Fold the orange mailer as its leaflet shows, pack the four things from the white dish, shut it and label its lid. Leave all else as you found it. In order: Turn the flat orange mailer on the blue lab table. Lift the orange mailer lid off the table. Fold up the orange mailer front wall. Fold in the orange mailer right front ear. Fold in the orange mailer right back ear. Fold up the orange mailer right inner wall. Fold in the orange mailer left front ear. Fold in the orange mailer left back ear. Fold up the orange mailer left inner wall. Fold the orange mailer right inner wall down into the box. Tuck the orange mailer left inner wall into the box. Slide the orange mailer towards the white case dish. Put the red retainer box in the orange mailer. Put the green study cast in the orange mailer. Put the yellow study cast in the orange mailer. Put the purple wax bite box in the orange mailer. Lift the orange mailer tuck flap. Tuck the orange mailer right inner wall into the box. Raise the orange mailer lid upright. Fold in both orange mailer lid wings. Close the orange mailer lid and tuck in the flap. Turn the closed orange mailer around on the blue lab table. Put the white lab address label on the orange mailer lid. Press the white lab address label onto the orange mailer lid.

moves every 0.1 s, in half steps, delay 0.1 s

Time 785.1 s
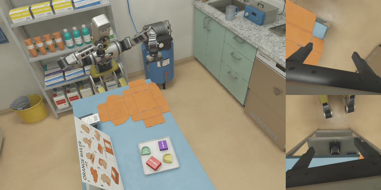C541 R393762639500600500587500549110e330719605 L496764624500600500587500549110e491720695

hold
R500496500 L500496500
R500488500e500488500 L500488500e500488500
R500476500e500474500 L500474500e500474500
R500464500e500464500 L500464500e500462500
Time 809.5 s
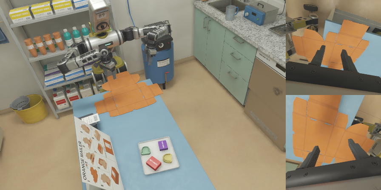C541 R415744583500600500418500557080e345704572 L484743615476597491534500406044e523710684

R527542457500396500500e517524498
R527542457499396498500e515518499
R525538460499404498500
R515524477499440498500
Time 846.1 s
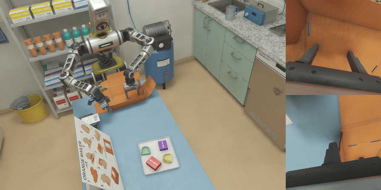C541 R412782537530595510466501594000e338730573 L449790576500600500406500467080e493711628

R505500563
R522502561e486496503
R537504555
R547504544
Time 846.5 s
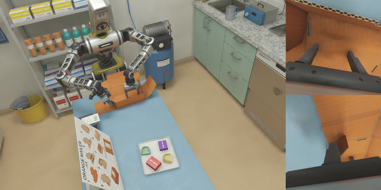C541 R413781550529595510466501594000e331730574 L449790576500600500406500467080e493711628

R554510531
R559514515
R561522501
R554524488
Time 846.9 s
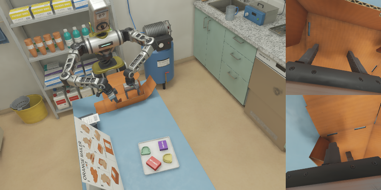C541 R425783556529595510466500594000e339731573 L449790576500600500406500467080e493711628

R534516487
R507504492
R467488501
R431476506
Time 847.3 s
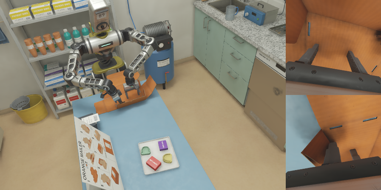C541 R429785555529595510466500594000e346732573 L449790576500600500406500467080e493711628

R414476494
R413486484500498500500e424486509
R411500496497488499500e417490518
R409510519494478496500e408494527
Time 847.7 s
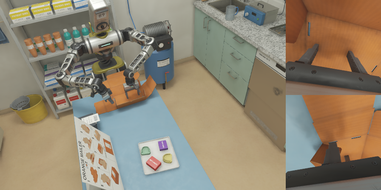C541 R411781554529595510465501594000e330730574 L449790576500600500406500467080e493711628

R413516544490472494500
R419520561487468491500
R430520574484468490500
R441520582483470488500
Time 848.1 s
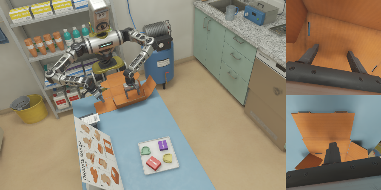C541 R391784567533594506444514581000e304729585 L449790576500600500406500467080e493711628

R457516583483478488500
R472512577487488488500
R486508547495496494500
R497504515
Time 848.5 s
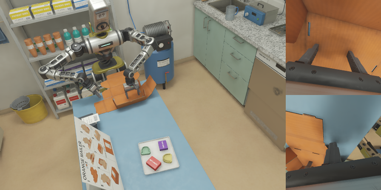C541 R384787582540592501437527573000e292727596 L449790576500600500406500467080e493711628

hold
hold
R503504523496498497500
R508506547493496495500
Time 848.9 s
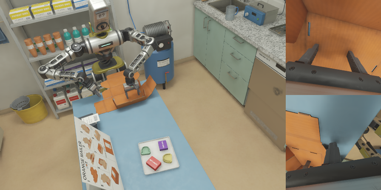C541 R384787583540592501437527573000e292727596 L449790576500600500406500467080e493711628

R526504543495498496500
R542498521
R543486496
R535478476503500501500
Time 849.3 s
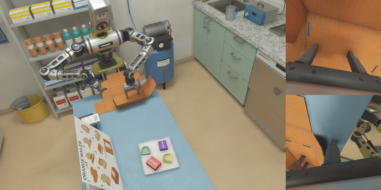C541 R391786590542591498437531571000e296731593 L449790576500600500406500467080e493711628

R529482460509500509500e539492462
R528488450517502516500e553492455
R534488447521506519500e564498454
R541488457522510518500e572506457
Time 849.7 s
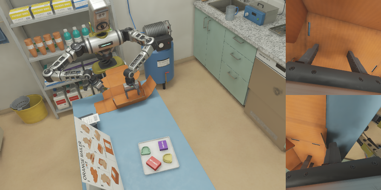C541 R396782582535593505436520574000e303729586 L449790576500600500406500467080e493711628

R554490475523512515500e582506458
R564494490521516514500
R572504504513516509500
R569512512506514504500
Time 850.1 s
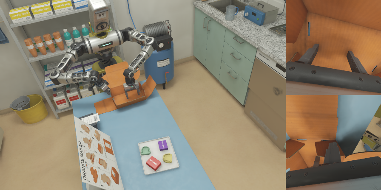C541 R407779578526595516443502582000e319730578 L449790576500600500406500467080e493711628

R561522523503510501500
R548528529
R528522520
R505506502
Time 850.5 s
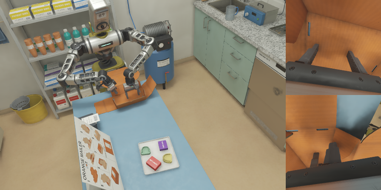C541 R419784583526595516448500585000e332734575 L449790576500600500406500467080e493711628

R473486478500496500500
R442472460500494500500
R424476456494488496500
R418490458488484495500
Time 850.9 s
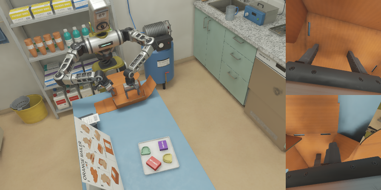C541 R409779577527595515443502582000e322731577 L449790576500600500406500467080e493711628

R420506444490498507500e440480519
R423518423495516521500
R423522414496526527500
R415524417492530529500
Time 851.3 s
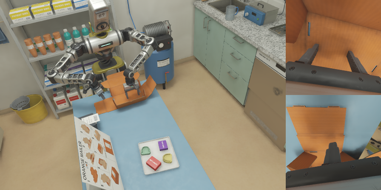C541 R391781562517598508449501586000e313728580 L449790576500600500406500467080e493711628

R407524424489530528500
R409522432489526526500
R442514457493516517500
R481506485
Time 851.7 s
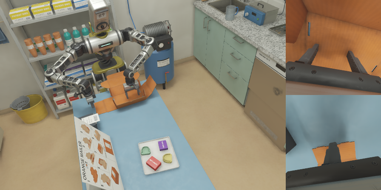C541 R374785549501600500466500594000e309727582 L449790576500600500406500467080e493711628

hold
hold
hold
R506514499 L500524500
R509524500500502500500 L498524501
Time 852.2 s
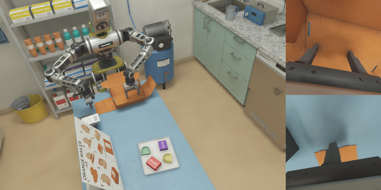C541 R374786549500600500466500594000e310727582 L449790576500600500406500467080e493711628

R510530502
R510526502
R513516503e511500495
R517506503
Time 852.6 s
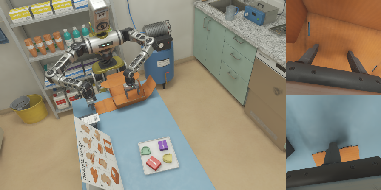C541 R376790550500600500467500594000e311729581 L449790576500600500406500467080e493711628

R517506503
hold
hold
hold
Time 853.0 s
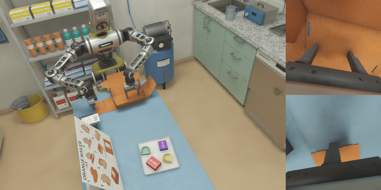C541 R377790550499600499467500594000e312728580 L449790576500600500406500467080e493711628

R510502502
R510500502
R510496502
R510490502
R510486502
R513484503
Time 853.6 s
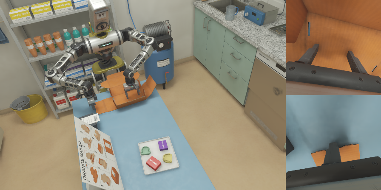C541 R377789550499600499467500594000e312728580 L449790576500600500406500467080e493711628

R513482503
R518480504
R521476505
R523476506
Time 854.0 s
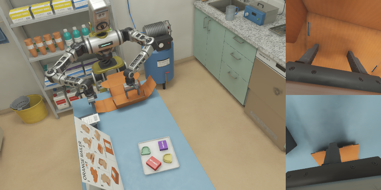C541 R378784551499600499467500594000e313726580 L449790576500600500406500467080e493711628

R526478507
R529478508
R526484507
R507504501
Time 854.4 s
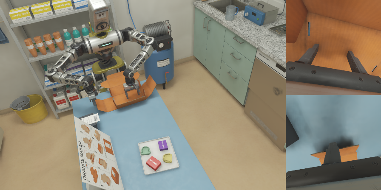C541 R381779552499600499467501594000e315725579 L449790576500600500406500467080e493711628

R486524494503498496500
R479534490505500488500
R482534491509500478500
R485532492511500472500
